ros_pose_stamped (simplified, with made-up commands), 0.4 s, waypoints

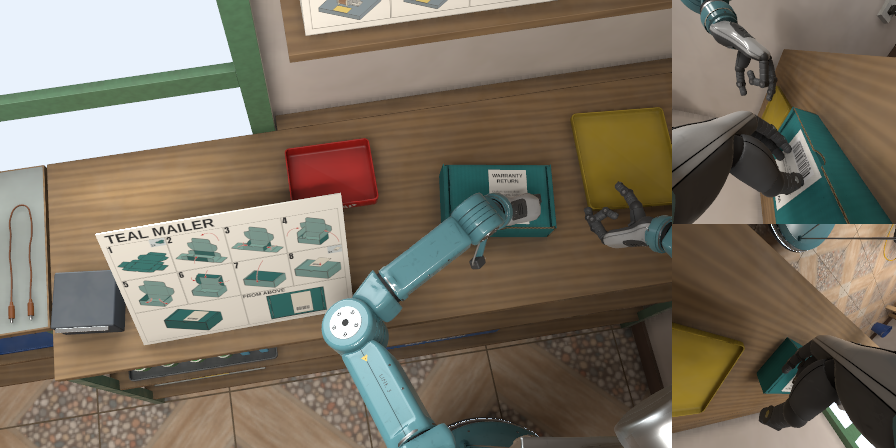R 604 -103 927, 90 21 -37, -42 59 -69, 39, tips 15 10 125, 15 84 125, 6 44 74. L 605 70 885, 41 3 -91, -17 98 -5, 32, tips 16 -23 125, 21 -71 125, 4 -70 125. Base. Camera 144 400 2196, 31 1 -95, 1 -100 0
right_pose: {position: {x: 0.6043, y: -0.1032, z: 0.9268}, orientation: {x: -0.419, y: 0.715, z: -0.167, w: 0.535}}
right_gripper: {position: 0.0389}
right_thumb: {thumb_x: 0.0150, thumb_y: 0.0099, thumb_z: 0.1247}
right_index: {index_x: 0.0152, index_y: 0.0838, index_z: 0.1254}
right_middle: {middle_x: 0.0064, middle_y: 0.0438, middle_z: 0.0743}
left_pose: {position: {x: 0.6051, y: 0.0702, z: 0.8849}, orientation: {x: -0.090, y: 0.974, z: -0.006, w: 0.210}}
left_gripper: {position: 0.0318}
left_thumb: {thumb_x: 0.0156, thumb_y: -0.0234, thumb_z: 0.1247}
left_index: {index_x: 0.0213, index_y: -0.0705, index_z: 0.1253}
left_middle: {middle_x: 0.0041, middle_y: -0.0699, middle_z: 0.1254}
base: {forward: 0.0000, left: 0.0000, turn_left: 0.000}

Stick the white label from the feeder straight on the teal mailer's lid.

right_pose: {position: {x: 0.6178, y: -0.1294, z: 0.9296}, orientation: {x: -0.359, y: 0.755, z: -0.151, w: 0.527}}
right_gripper: {position: 0.0487}
right_thumb: {thumb_x: 0.0151, thumb_y: 0.0033, thumb_z: 0.1247}
right_index: {index_x: 0.0152, index_y: 0.0905, index_z: 0.1255}
right_middle: {middle_x: 0.0063, middle_y: 0.0439, middle_z: 0.0738}
left_pose: {position: {x: 0.5979, y: 0.0693, z: 0.8718}, orientation: {x: -0.090, y: 0.974, z: -0.006, w: 0.208}}
left_gripper: {position: 0.0311}
left_thumb: {thumb_x: 0.0147, thumb_y: -0.0233, thumb_z: 0.1247}
left_index: {index_x: 0.0208, index_y: -0.0701, index_z: 0.1258}
left_middle: {middle_x: 0.0041, middle_y: -0.0700, middle_z: 0.1254}
base: {forward: 0.0000, left: 0.0001, turn_left: 0.000}
